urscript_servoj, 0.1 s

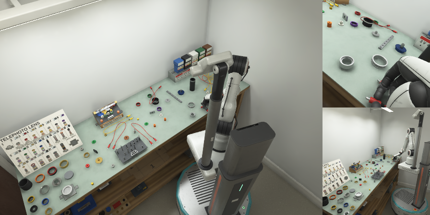R joints 38 18 136 50 52 -135, 418 -88 826, -11 19 -98, 84 54 0, 0, tips 24 53 154, 26 78 156, 9 62 93, -14 58 82, -31 58 75. Torso joints 513. Base. Camera -634 518 2110, 68 -15 -72, -28 -96 -7
servoj([0.6670, 0.3172, 2.3703, 0.8760, 0.9051, -2.3510])
rq_move(255)
set_thumb([0.024, 0.053, 0.154])
set_index([0.026, 0.078, 0.156])
set_middle([0.009, 0.062, 0.093])
set_ring([-0.014, 0.058, 0.082])
set_little([-0.031, 0.058, 0.075])
set_torso([0.513])
set_base([0.000, 0.000, 0.0000])

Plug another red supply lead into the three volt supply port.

servoj([0.6620, 0.2213, 2.3743, 0.8174, 0.9229, -2.2587])
set_thumb([0.026, 0.063, 0.149])
set_index([0.028, 0.070, 0.151])
set_middle([0.009, 0.062, 0.090])
set_ring([-0.014, 0.060, 0.080])
set_little([-0.030, 0.059, 0.073])
